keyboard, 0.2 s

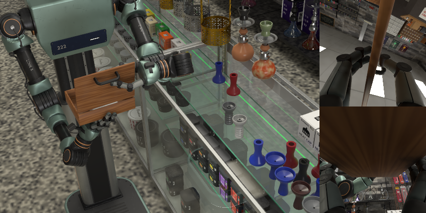R -267 949 1378, 52 -83 23, 45 3 -89, 126, tips 0 -83 140, 12 84 140, -12 81 142. L -204 814 1301, -93 -5 -37, 33 34 -88, 4, tips 0 11 145, 12 -8 147, -12 -12 147. Camera 2253, -4 58 81, 100 7 0

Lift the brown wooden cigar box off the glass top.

L> d2 w2 k2 q1 l3 z11 thumb 0 7 0 index 0 -9 -1 middle 0 -6 0
